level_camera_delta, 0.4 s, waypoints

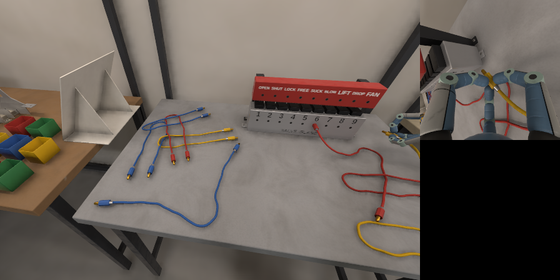R 634 380 462, -28 76 58, 25 64 -73, 12, tips 0 -11 129, 14 6 131, -14 6 132. Base. Camera 1318, 0 66 75, 100 0 0

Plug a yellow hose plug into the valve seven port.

R402481472496473517488t500499502i484497489m515497489 B500500500
